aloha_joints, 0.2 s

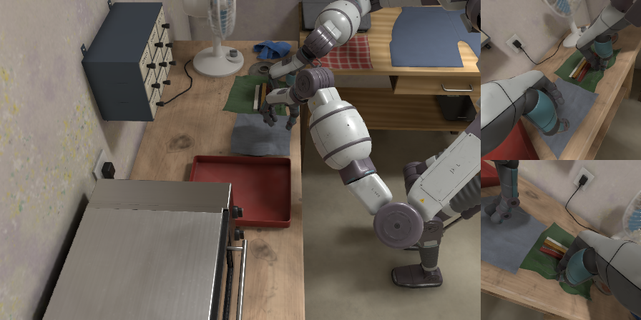R joints 74 52 -64 123 28 -81 70, 664 -176 842, 4 0 -100, 100 -8 4, 0, tips 18 47 154, 26 62 154, 6 61 155. L joints 67 32 -47 119 37 -85 29, 660 19 886, -1 0 -100, -86 50 1, 38, tips 21 -29 154, 30 -87 155, 6 -86 154. Torso joints 436. Base. Camera 677 1075 1855, 8 -67 -74, -100 -7 -4
[1.176, 0.555, -0.819, 2.078, 0.650, -1.475, 0.509, 0.32, 0.021, -0.029, 0.154, 0.030, -0.087, 0.155, 0.006, -0.086, 0.154, 1.298, 0.910, -1.112, 2.154, 0.481, -1.418, 1.214, 0.00, 0.018, 0.047, 0.154, 0.026, 0.062, 0.154, 0.006, 0.061, 0.155, 0.436, 0.000, 0.000, 0.000]

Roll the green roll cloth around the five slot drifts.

[1.176, 0.555, -0.820, 2.077, 0.650, -1.475, 0.509, 0.32, 0.021, -0.029, 0.154, 0.030, -0.087, 0.155, 0.006, -0.087, 0.154, 1.299, 0.909, -1.112, 2.149, 0.488, -1.420, 1.209, 0.00, 0.024, 0.076, 0.143, 0.029, 0.045, 0.148, 0.007, 0.053, 0.151, 0.436, 0.000, 0.000, 0.000]
